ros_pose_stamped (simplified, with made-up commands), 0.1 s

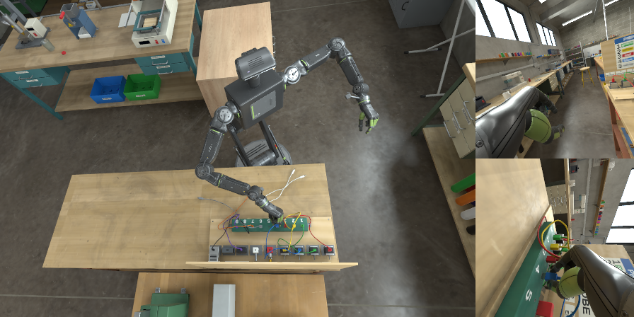R 624 -285 73, 61 -37 -70, 60 79 11, 2, tips 13 35 125, 16 59 127, 7 45 63, -10 43 56, -22 42 51. L 498 381 232, 43 -45 -79, -88 0 -47, 13, tips 15 -27 124, 15 -67 125, 6 -44 74, -10 -40 66, -21 -39 60. Base. Camera 863 -439 1492, -44 12 -89, 52 84 -15
right_pose: {position: {x: 0.6235, y: -0.2854, z: 0.0729}, orientation: {x: 0.315, y: 0.866, z: -0.076, w: 0.382}}
right_gripper: {position: 0.0022}
right_thumb: {thumb_x: 0.0132, thumb_y: 0.0346, thumb_z: 0.1246}
right_index: {index_x: 0.0164, index_y: 0.0591, index_z: 0.1267}
right_middle: {middle_x: 0.0066, middle_y: 0.0446, middle_z: 0.0627}
right_ring: {ring_x: -0.0100, ring_y: 0.0427, ring_z: 0.0560}
right_little: {little_x: -0.0217, little_y: 0.0418, little_z: 0.0508}
left_pose: {position: {x: 0.4977, y: 0.3808, z: 0.2319}, orientation: {x: -0.628, y: 0.706, z: -0.326, w: 0.011}}
left_gripper: {position: 0.0133}
left_thumb: {thumb_x: 0.0152, thumb_y: -0.0270, thumb_z: 0.1245}
left_index: {index_x: 0.0149, index_y: -0.0671, index_z: 0.1252}
left_middle: {middle_x: 0.0065, middle_y: -0.0435, middle_z: 0.0739}
left_ring: {ring_x: -0.0099, ring_y: -0.0400, ring_z: 0.0661}
left_little: {little_x: -0.0211, little_y: -0.0389, little_z: 0.0597}
base: {forward: 0.0000, left: 0.0000, turn_left: 0.000}

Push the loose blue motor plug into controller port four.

right_pose: {position: {x: 0.6222, y: -0.2870, z: 0.0629}, orientation: {x: 0.318, y: 0.866, z: -0.079, w: 0.377}}
right_gripper: {position: 0.0000}
right_thumb: {thumb_x: 0.0182, thumb_y: 0.0656, thumb_z: 0.1113}
right_index: {index_x: 0.0215, index_y: 0.0268, index_z: 0.1106}
right_ring: {ring_x: -0.0102, ring_y: 0.0424, ring_z: 0.0562}
right_little: {little_x: -0.0213, little_y: 0.0418, little_z: 0.0514}
left_pose: {position: {x: 0.4975, y: 0.3805, z: 0.2321}, orientation: {x: -0.628, y: 0.707, z: -0.325, w: 0.012}}
left_gripper: {position: 0.0131}
left_index: {index_x: 0.0143, index_y: -0.0670, index_z: 0.1251}
left_middle: {middle_x: 0.0064, middle_y: -0.0437, middle_z: 0.0733}
left_ring: {ring_x: -0.0099, ring_y: -0.0400, ring_z: 0.0655}
left_little: {little_x: -0.0209, little_y: -0.0389, little_z: 0.0598}
base: {forward: 0.0000, left: -0.0001, turn_left: 0.000}
